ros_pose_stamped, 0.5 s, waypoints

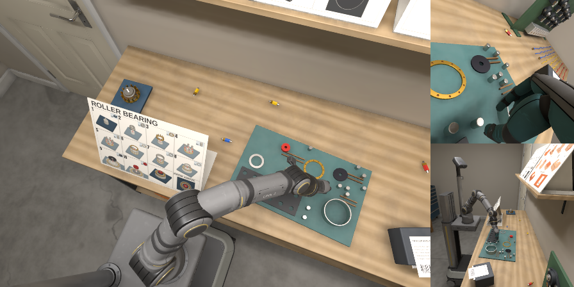R 441 -391 960, 0 0 -100, 33 -94 0, 13, tips 12 21 104, 13 58 106, 5 37 62. Base. Camera 170 -190 1871, 32 18 -93, 35 -93 -5
pose: {position: {x: 0.4413, y: -0.3909, z: 0.9597}, orientation: {x: -0.986, y: -0.167, z: 0.000, w: 0.002}}
gripper: {position: 0.0130}
thumb: {thumb_x: 0.0124, thumb_y: 0.0215, thumb_z: 0.1042}
index: {index_x: 0.0131, index_y: 0.0576, index_z: 0.1056}
middle: {middle_x: 0.0051, middle_y: 0.0367, middle_z: 0.0622}
base: {forward: 0.0000, left: 0.0000, turn_left: 0.000}

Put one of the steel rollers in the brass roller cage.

pose: {position: {x: 0.4430, y: -0.3972, z: 0.9118}, orientation: {x: -0.986, y: -0.167, z: 0.000, w: 0.001}}
gripper: {position: 0.0128}
thumb: {thumb_x: 0.0126, thumb_y: 0.0211, thumb_z: 0.1051}
index: {index_x: 0.0130, index_y: 0.0579, index_z: 0.1056}
middle: {middle_x: 0.0051, middle_y: 0.0364, middle_z: 0.0620}
base: {forward: 0.0001, left: -0.0002, turn_left: 0.000}
